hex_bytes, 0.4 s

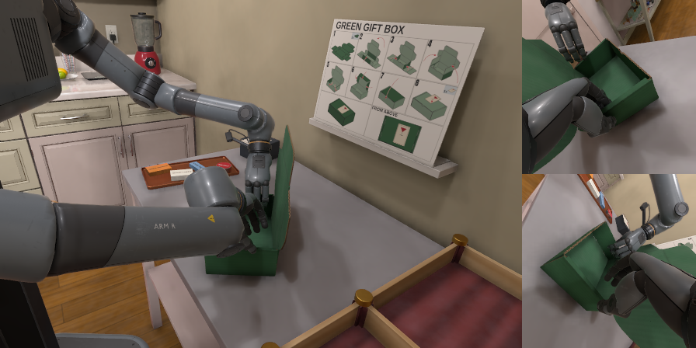R -2 429 557, 43 90 8, -2 -8 100, 39, tips 17 19 124, 26 75 124, 6 75 125, -15 75 121. L -2 477 783, 2 100 6, -2 -6 100, 4, tips 16 -38 122, 25 -59 124, 6 -60 123, -14 -60 120. Base. Camera 529, 2 45 89, 100 -4 0

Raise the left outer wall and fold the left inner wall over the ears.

8A78C37836EE7098C49478008008008008008008008008008008008007FD7FF808800800800FFF800800800800800800800800800800800800800800800
